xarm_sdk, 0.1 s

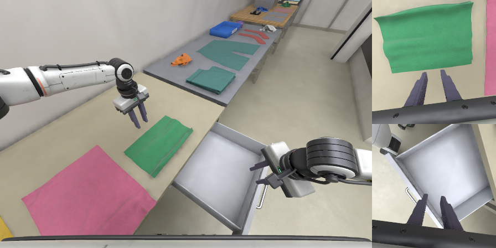R 319 -253 887, 22 5 -97, 93 28 23, 34. L 560 208 890, 0 0 -100, -82 57 0, 36. Base. Head 0 50. Camera 147 0 1372, 64 0 -77, 0 -100 0
right.set_servo_cartesian([319.3, -252.5, 887.0, 166.8, 1.0, 106.5])
right.set_gripper_position(226)
left.set_servo_cartesian([560.5, 208.0, 889.6, -179.8, -0.1, -124.8])
left.set_gripper_position(237)
base.move(0.0, 0.0, 0.0)
head.move(0.1, 50.0)

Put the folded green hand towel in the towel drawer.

right.set_servo_cartesian([336.4, -210.6, 898.7, 169.3, 0.4, 98.4])
left.set_servo_cartesian([560.5, 208.1, 889.6, -179.8, -0.1, -124.8])
base.move(-0.1, -0.2, 0.0)
